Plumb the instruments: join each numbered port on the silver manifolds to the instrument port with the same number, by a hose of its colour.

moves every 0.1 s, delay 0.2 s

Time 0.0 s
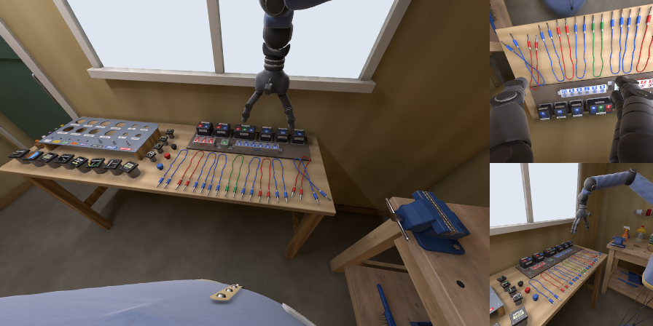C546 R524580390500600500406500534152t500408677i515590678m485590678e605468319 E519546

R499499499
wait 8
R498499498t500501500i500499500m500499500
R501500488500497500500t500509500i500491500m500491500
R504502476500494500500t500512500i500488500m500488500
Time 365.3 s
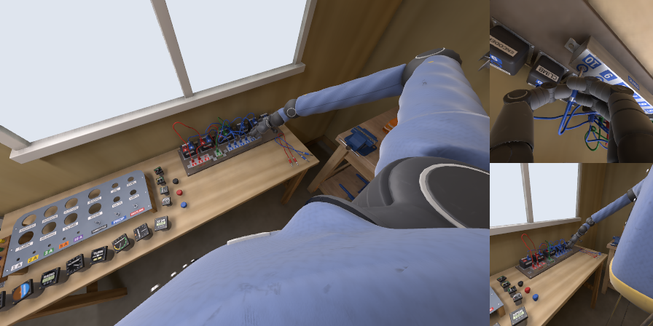C557 R519694446460578548451526417000t500490658i515502658m485518661e636561371 E476557

R507497494e506497496
R506498494e504498497
R505499495t500507496e504499497
R505501495t500505497i500500501m500494498
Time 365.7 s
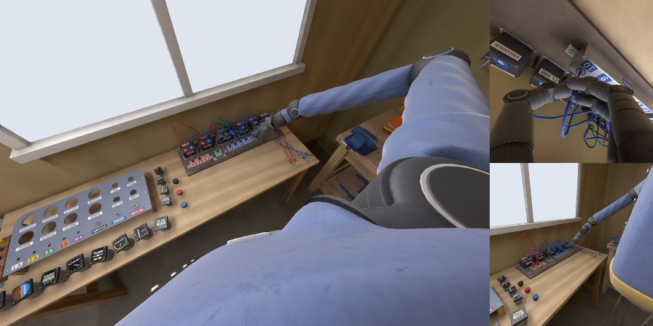C557 R522693444460578548451526417000t500490658i515502658m485517661e639560369 E476557

hold
Rt500504497
R500498498t500505497i500500499
Rt500504497
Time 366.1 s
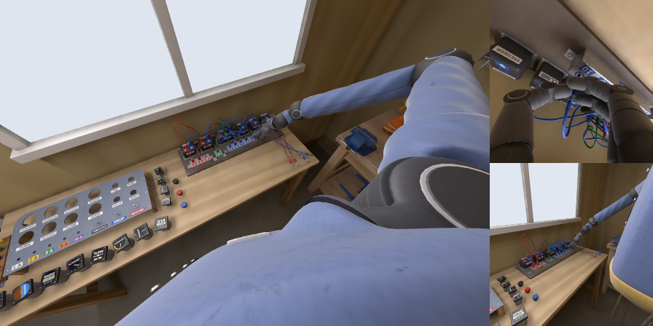C557 R523694443460578548451526417000t500489659i515502659m485517661e640560368 E476557

Rt500506497i500498499m500492497
R500500499t500509494i500496498m500490495
R500502499t500510493i500495497m500489494
R500504499t500512492i500494496m500487493
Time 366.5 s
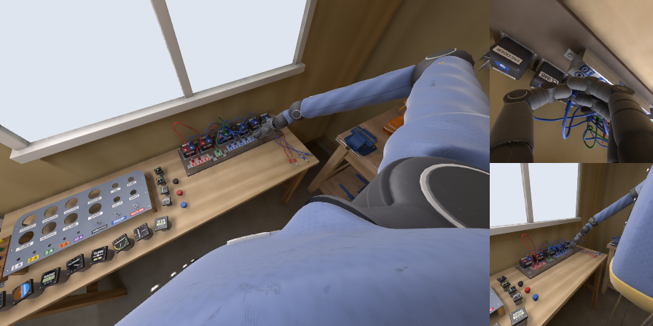C557 R523694443460578548451525417000t500490659i515503658m485517661e640560368 E476557

R500505498t500514490i500493495m500485492
R500506498t500516489i500492495m500483492
R501506498t500518488i500490494m500482490
Rt500519486i500489493m500480489
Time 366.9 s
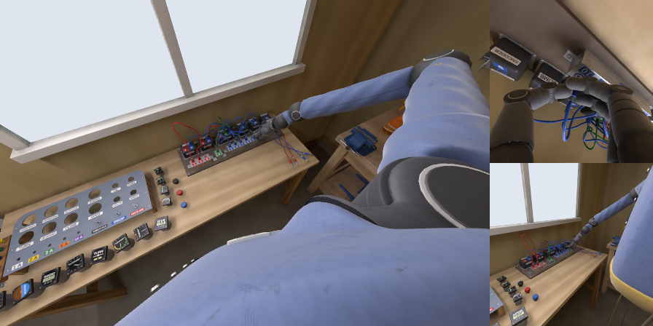C557 R523695443460578548451526417000t500490658i515501657m485517661e640561369 E476557

R501502498
Rt500519486
Rm500479489
hold
hold
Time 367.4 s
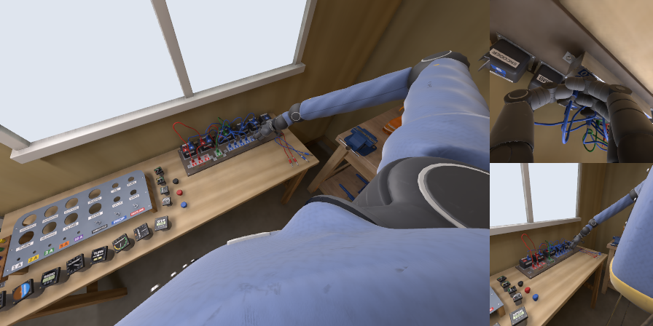C557 R523696443460578548451526417000t500491658i515500657m485518661e640561369 E476557

hold
R500503498
R500505498499500498500
R501507497495500495500
R501509497491500492500
R501510498489499491500
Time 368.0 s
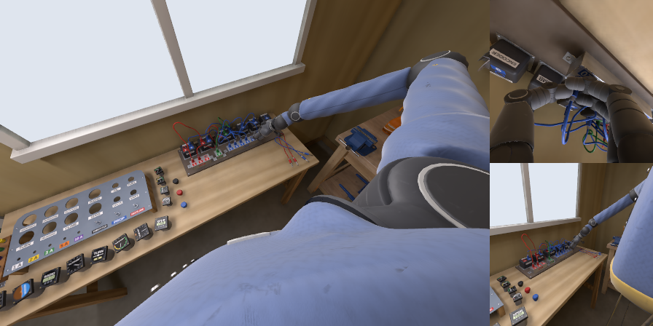C557 R523697443460578548451526417000t500491658i515499657m485518661e639562369 E476557

R501510497489499490500
R502509497489500490500
R502508497490500490500
R502508496
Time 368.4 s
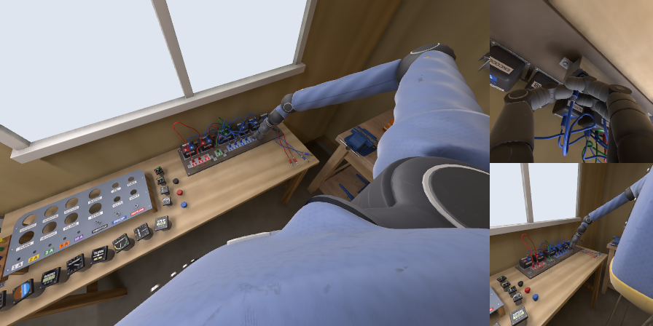C557 R523699443469588535454519413000t500491657i515499657m485517661e632559375 E476557

R502509496
R503511496
R503512497499500499500
R502514497
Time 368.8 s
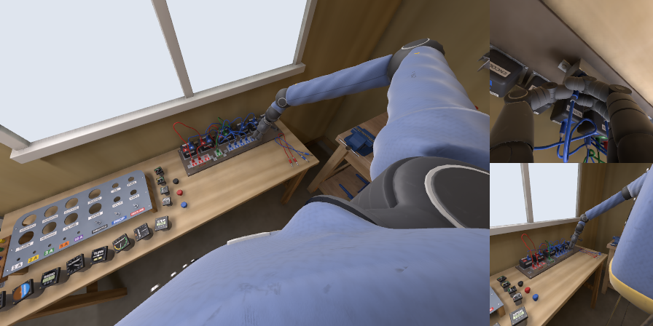C557 R523700444474592530455516412000t500491657i515499656m485517660e627558379 E476557

R502515497
hold
R503513496
hold
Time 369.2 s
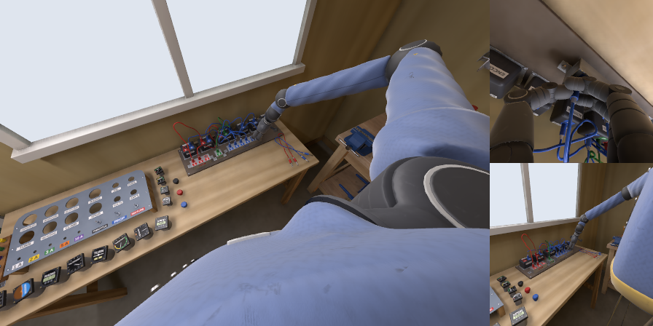C557 R523701444474592529455515412000t500491656i515499656m485517659e626559380 E476557

hold
R503508495t500512493i500494497m500487495
R503504495t500503498i500498499m500496499
R503504495t500499500i500501500m500501500
R504502495t500498500i500502500m500502500
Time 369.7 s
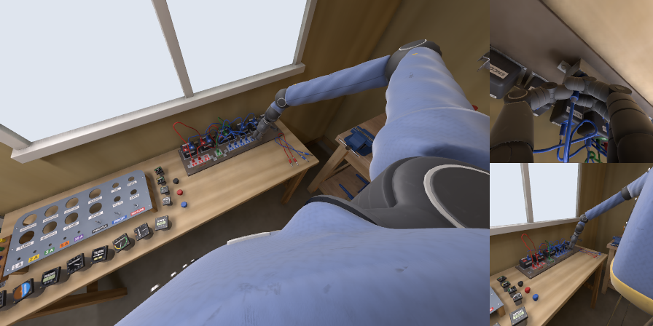C557 R523701444474592529455515412000t500491656i515499656m485516659e626559380 E476557

R506493493t500497500i500504500m500503500
R507481489500499499500t500495501i500508501m500504500
R506464485499495497500t500486502i500519502m500513499
R502453481497490495500t500487502i500521503m500510500e509475496
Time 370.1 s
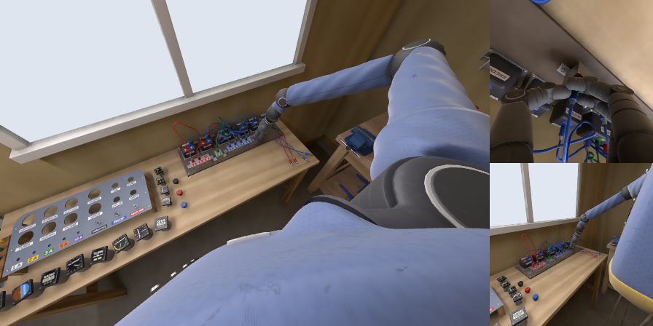C557 R525700441475593528455515412001t500487656i515502656m485520660e627558378 E476557

R491452480495485494500i500517503m500504500e495472504
R478459481493481492500m500497500
R464468483493478491500
R455477484494477491500t500499500m500497501
